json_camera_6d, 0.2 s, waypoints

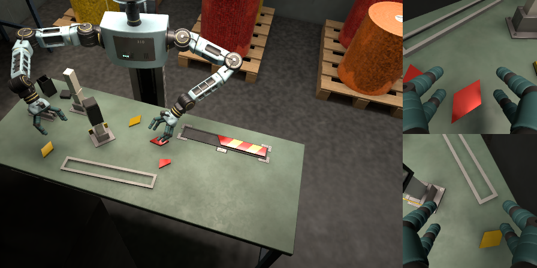R -679 -41 1373, 42 78 47, -61 62 -49, 90, tips 19 -53 131, 19 53 131, -19 53 131, -19 -53 131. L -224 -4 1508, -68 70 21, -56 -68 47, 72, tips 19 44 131, 19 -44 131, -19 -44 131, -19 44 131. Base. Camera 1297, 5 -59 -80
{"right": {"position": [-0.679, -0.041, 1.373], "rotation": [0.677, 0.079, -0.732, -0.606, 0.623, -0.494], "gripper": 0.090, "thumb": [0.019, -0.053, 0.131], "index": [0.019, 0.053, 0.131], "middle": [-0.019, 0.053, 0.131], "ring": [-0.019, -0.053, 0.131]}, "left": {"position": [-0.224, -0.004, 1.508], "rotation": [-0.476, -0.205, -0.855, -0.557, -0.683, 0.473], "gripper": 0.072, "thumb": [0.019, 0.044, 0.131], "index": [0.019, -0.044, 0.131], "middle": [-0.019, -0.044, 0.131], "ring": [-0.019, 0.044, 0.131]}, "base": [0.000, 0.000, 0.000]}

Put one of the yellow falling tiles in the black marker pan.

{"right": {"position": [-0.720, -0.001, 1.408], "rotation": [0.621, 0.135, -0.772, -0.692, 0.558, -0.458], "gripper": 0.090, "thumb": [0.019, -0.053, 0.131], "index": [0.019, 0.053, 0.131], "middle": [-0.019, 0.053, 0.131], "ring": [-0.019, -0.052, 0.132]}, "left": {"position": [-0.224, -0.003, 1.508], "rotation": [-0.475, -0.205, -0.856, -0.557, -0.683, 0.473], "gripper": 0.072, "thumb": [0.019, 0.045, 0.131], "index": [0.019, -0.044, 0.131], "middle": [-0.019, -0.045, 0.131], "ring": [-0.019, 0.045, 0.131]}, "base": [0.000, 0.000, 0.000]}
